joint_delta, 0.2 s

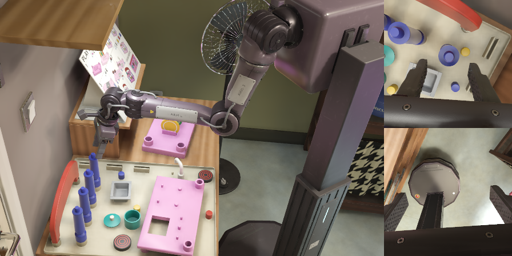R joints 121 44 -112 120 -79 18 164, 410 -170 1220, 0 0 -100, 0 -100 0, 110. L joints 2 13 49 83 2 -79 26, 343 643 955, 7 29 -96, 97 -24 0, 54. Torso joints 935. Base. Camera -754 1027 1995, 64 -45 -63, -53 -85 7

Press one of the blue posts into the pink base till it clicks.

R500500500499500500500500 L516514499423499557498500 B500500500
